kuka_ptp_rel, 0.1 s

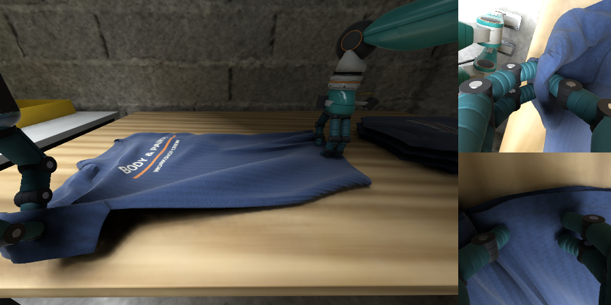R joints 88 58 -73 77 88 -80 -136, 575 -260 18, -1 0 -100, -99 10 1, 46, tips 0 -32 145, 12 31 147, -12 30 146. L joints 65 72 -46 142 -91 95 98, 287 200 72, -11 -3 -99, 96 25 -12, 3, tips 0 18 145, 12 -2 146, -12 -2 145. Torso joints 436. Base. Head 0 28. Camera 194 0 200, 88 0 -47, 0 -100 0

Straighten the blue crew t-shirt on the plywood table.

R: PTP_REL {A1 -0.06, A2 0.01, A3 0.06, A4 -0.09, A5 0.00, A6 0.17, A7 -0.32}
R: GRIP(45.6)
R: SET_middle({middle_x 0.0, middle_y 0.9, middle_z 1.2})
L: PTP_REL {A1 0.05, A2 -0.08, A3 -0.03, A4 -0.07, A5 -0.01, A6 0.04, A7 0.01}
L: GRIP(0.0)
